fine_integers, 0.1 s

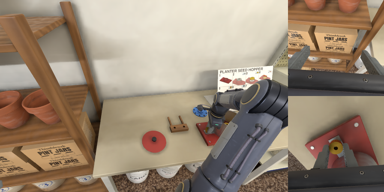R 313 -570 919, -1 -1 -100, 77 -64 0, 29. L 329 341 1138, 80 -17 -57, -23 -97 -4, 110. Base. Camera 49 -37 1548, 70 -31 -64, -41 -91 0
31349,-57010,91872,28373,13372,-148,2886,32895,34062,113760,26994,-3528,14213,11000,0,0,0

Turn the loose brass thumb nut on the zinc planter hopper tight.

31503,-56615,91981,30799,6397,-64,0,32896,34092,113750,26980,-3519,14216,11000,-9,21,5
